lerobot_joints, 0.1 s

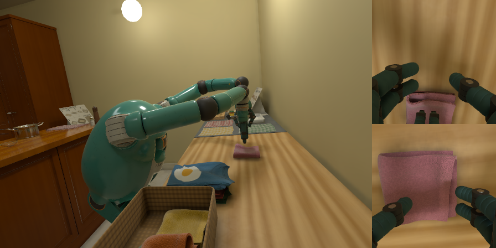R joints 130 14 -72 52 94 -94 -20, 547 140 860, 0 3 -100, 5 100 3, 51, tips 0 -35 145, 12 33 147, -12 34 147. L joints 136 78 -95 92 -70 88 40, 557 277 900, -1 0 -100, 100 -1 -1, 36, tips 0 27 145, 12 -26 147, -12 -26 147. Torso joints 323. Base. Camera 512 -887 1156, -24 95 -18, 97 22 -12
{"right_j1.pos": 129.6, "right_j2.pos": 13.9, "right_j3.pos": -72.2, "right_j4.pos": 52.3, "right_j5.pos": 93.7, "right_j6.pos": -94.4, "right_j7.pos": -20.5, "right_grip.pos": 41, "right_thumb_x.pos": 0.0, "right_thumb_y.pos": -34.9, "right_thumb_z.pos": 145.5, "right_index_x.pos": 11.5, "right_index_y.pos": 33.4, "right_index_z.pos": 147.0, "right_middle_x.pos": -11.5, "right_middle_y.pos": 33.9, "right_middle_z.pos": 146.5, "left_j1.pos": 135.5, "left_j2.pos": 78.2, "left_j3.pos": -95.5, "left_j4.pos": 91.9, "left_j5.pos": -70.5, "left_j6.pos": 88.4, "left_j7.pos": 39.8, "left_grip.pos": 29, "left_thumb_x.pos": 0.0, "left_thumb_y.pos": 27.2, "left_thumb_z.pos": 145.4, "left_index_x.pos": 11.5, "left_index_y.pos": -26.0, "left_index_z.pos": 146.7, "left_middle_x.pos": -11.5, "left_middle_y.pos": -26.4, "left_middle_z.pos": 146.6, "t1.pos": 323.5, "forward.pos": 0.0, "left.pos": 0.0, "turn_left.pos": 0.0}

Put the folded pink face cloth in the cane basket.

{"right_j1.pos": 126.8, "right_j2.pos": 21.3, "right_j3.pos": -70.4, "right_j4.pos": 63.1, "right_j5.pos": 93.5, "right_j6.pos": -92.7, "right_j7.pos": -16.6, "right_grip.pos": 41, "right_thumb_x.pos": 0.0, "right_thumb_y.pos": -34.7, "right_thumb_z.pos": 145.5, "right_index_x.pos": 11.5, "right_index_y.pos": 33.7, "right_index_z.pos": 147.0, "right_middle_x.pos": -11.5, "right_middle_y.pos": 33.5, "right_middle_z.pos": 146.5, "left_j1.pos": 135.6, "left_j2.pos": 78.2, "left_j3.pos": -95.4, "left_j4.pos": 91.9, "left_j5.pos": -70.5, "left_j6.pos": 88.4, "left_j7.pos": 39.8, "left_grip.pos": 29, "left_thumb_x.pos": 0.0, "left_thumb_y.pos": 27.1, "left_thumb_z.pos": 145.5, "left_index_x.pos": 11.5, "left_index_y.pos": -26.1, "left_index_z.pos": 146.7, "left_middle_x.pos": -11.5, "left_middle_y.pos": -26.5, "left_middle_z.pos": 146.7, "t1.pos": 323.4, "forward.pos": 0.0, "left.pos": 0.1, "turn_left.pos": 0.0}
